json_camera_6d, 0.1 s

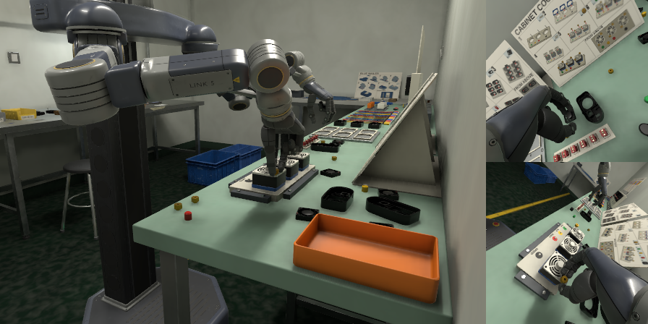R 68 11 723, -1 97 26, 38 -24 89, 17, tips 15 31 124, 24 63 125, 6 63 125, -9 40 66, -21 39 59. L 274 -149 1212, 0 97 26, -88 -12 45, 23, tips 15 -28 124, 24 -66 126, 6 -66 126, -10 -40 66, -21 -39 59. Base. Camera 267, 0 -97 -26
{"right": {"position": [0.068, 0.011, 0.723], "rotation": [-0.926, -0.106, 0.364, 0.379, -0.239, 0.894], "gripper": 0.017, "thumb": [0.015, 0.031, 0.124], "index": [0.024, 0.063, 0.125], "middle": [0.006, 0.063, 0.125], "ring": [-0.009, 0.040, 0.066], "little": [-0.021, 0.039, 0.059]}, "left": {"position": [0.274, -0.149, 1.212], "rotation": [-0.472, 0.228, -0.852, -0.882, -0.124, 0.455], "gripper": 0.023, "thumb": [0.015, -0.028, 0.124], "index": [0.024, -0.066, 0.126], "middle": [0.006, -0.066, 0.126], "ring": [-0.010, -0.040, 0.066], "little": [-0.021, -0.039, 0.059]}, "base": [0.000, 0.000, 0.000]}

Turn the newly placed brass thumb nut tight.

{"right": {"position": [0.069, 0.012, 0.723], "rotation": [-0.925, -0.107, 0.364, 0.379, -0.237, 0.894], "gripper": 0.010, "thumb": [0.015, 0.034, 0.124], "index": [0.024, 0.060, 0.125], "middle": [0.006, 0.059, 0.125], "ring": [-0.009, 0.040, 0.066], "little": [-0.021, 0.039, 0.059]}, "left": {"position": [0.274, -0.149, 1.212], "rotation": [-0.472, 0.229, -0.852, -0.882, -0.123, 0.455], "gripper": 0.023, "thumb": [0.016, -0.029, 0.124], "index": [0.024, -0.066, 0.126], "middle": [0.006, -0.066, 0.126], "ring": [-0.010, -0.040, 0.066], "little": [-0.021, -0.039, 0.060]}, "base": [0.000, 0.000, 0.000]}
